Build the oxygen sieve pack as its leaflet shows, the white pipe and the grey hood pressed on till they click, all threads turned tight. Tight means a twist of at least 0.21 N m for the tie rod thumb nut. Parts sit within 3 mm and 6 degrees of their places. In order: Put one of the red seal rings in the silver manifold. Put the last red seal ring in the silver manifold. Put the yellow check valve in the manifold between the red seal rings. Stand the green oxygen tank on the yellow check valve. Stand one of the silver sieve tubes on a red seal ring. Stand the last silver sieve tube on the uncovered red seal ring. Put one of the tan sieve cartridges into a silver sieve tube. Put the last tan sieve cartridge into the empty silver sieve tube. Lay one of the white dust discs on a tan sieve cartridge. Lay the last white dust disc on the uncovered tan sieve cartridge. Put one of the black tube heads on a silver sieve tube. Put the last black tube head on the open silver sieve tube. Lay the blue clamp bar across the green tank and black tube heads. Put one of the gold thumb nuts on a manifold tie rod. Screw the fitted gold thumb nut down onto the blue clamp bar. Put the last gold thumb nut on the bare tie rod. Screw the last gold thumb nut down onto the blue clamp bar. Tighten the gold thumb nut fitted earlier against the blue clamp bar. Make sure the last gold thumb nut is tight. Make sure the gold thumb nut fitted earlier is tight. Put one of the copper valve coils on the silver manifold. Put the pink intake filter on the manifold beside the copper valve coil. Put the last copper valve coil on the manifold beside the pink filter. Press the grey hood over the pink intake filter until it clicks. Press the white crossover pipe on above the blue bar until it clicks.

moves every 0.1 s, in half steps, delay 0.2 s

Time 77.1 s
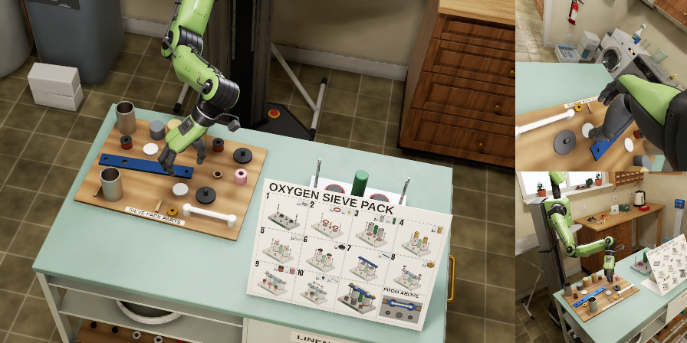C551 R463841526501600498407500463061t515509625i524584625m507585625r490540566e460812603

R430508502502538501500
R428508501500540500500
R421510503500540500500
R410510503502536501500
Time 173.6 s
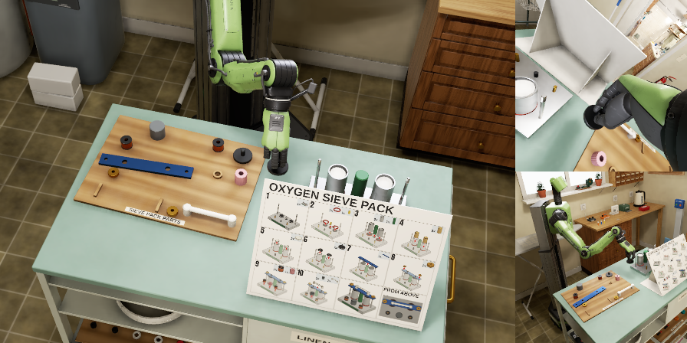C551 R529834528500600500499500400003t515537624i524555626m506554625r490543556e497828601

R602466504500464500500
R600486503500466500500
R596516502499470497500
R574542504499478497500
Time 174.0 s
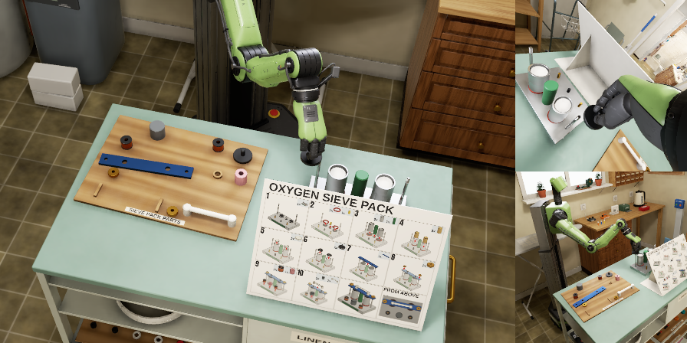C551 R550826529499600500526500403003t515537624i524555626m506554625r490543556e512821601

R542554502t503512496i498492497m500496498
R516546502500496500500t503514495i498491497m500495498
R504524501
hold
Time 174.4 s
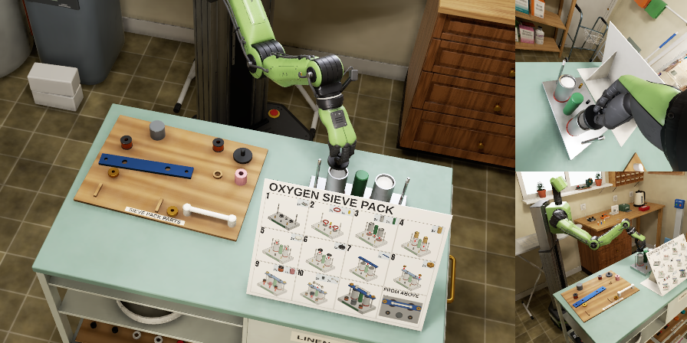C551 R563834529500600500538500408003t515538624i524555626m506554625r490543556e517822604

Rt502513496
R500500500
R500502500499502497500
R498506499
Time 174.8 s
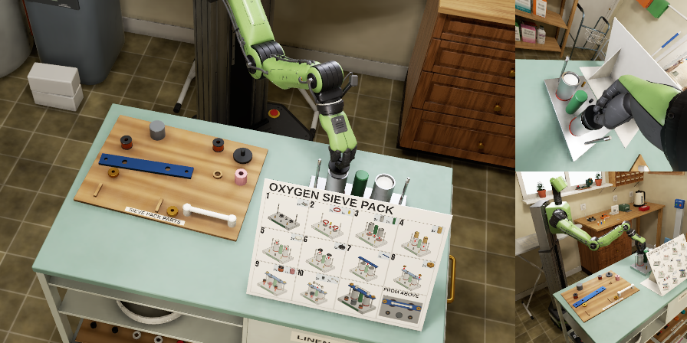C551 R563836529500600500539500408002t515538624i524556626m506554625r490543556e516823604

R498508499497502497500
R500510500496504494500
R499512502496504494500
R499516502
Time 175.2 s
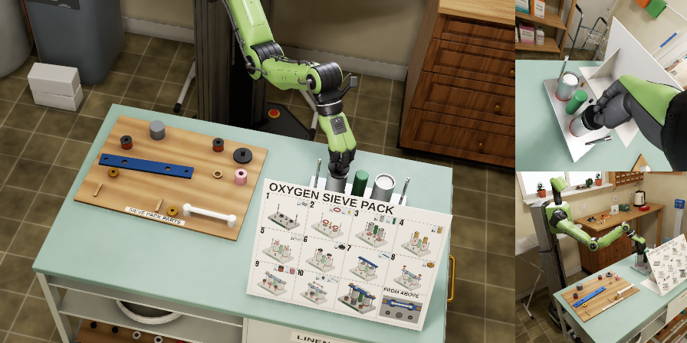C551 R563837529502600498537498407002t515538624i524556626m506554625r490543556e515825605

R500514500
hold
hold
hold
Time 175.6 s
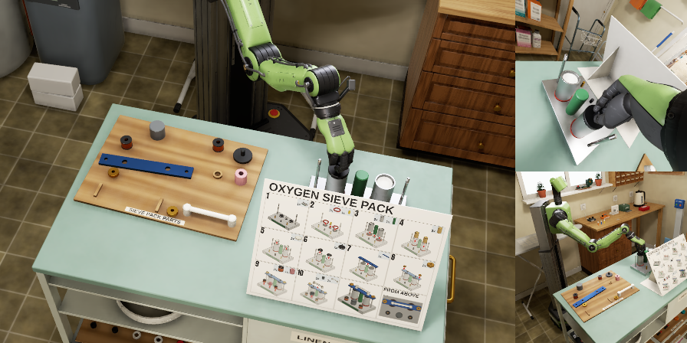C551 R563840529504600497536496407002t515538624i524556626m506554625r490543556e515827606

Rt501506498i499495498m500497499
Rt500499500i500499500m500499500
Rt500498500i500502500m500502500
Rt500498500i500503500m500503500
Rt500497500i500504500m500504500
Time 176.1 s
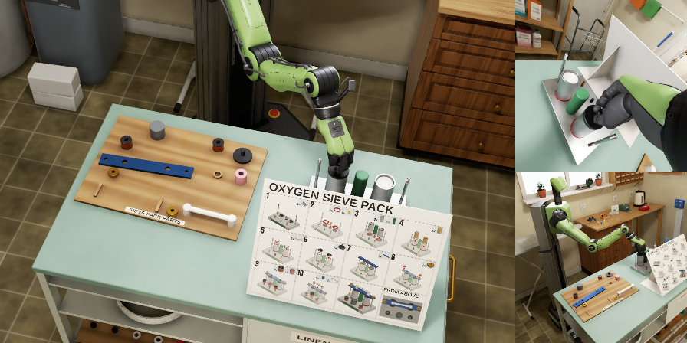C551 R563840529504600497536496407004t515536625i525556626m506555625r490543556e515827606

Rt500495500i500506500m500507500r500499502
Rt500496500i499505500r500499505
Ri499502499r500499505
Rm500501500r500499506
